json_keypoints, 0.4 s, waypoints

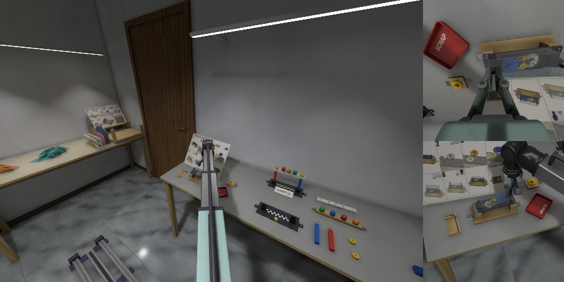R 529 -675 108, 0 0 -100, 100 -9 0, 5. Camera 5 92 771, 49 -77 -40, -84 -54 0
{"arm": {"points": [529.2, -674.9, 228.4, 517.0, -673.4, 108.3, 542.0, -675.6, 108.4]}}

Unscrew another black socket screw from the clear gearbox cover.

{"arm": {"points": [529.1, -675.1, 228.4, 523.8, -683.4, 108.4, 535.9, -667.5, 108.4]}}
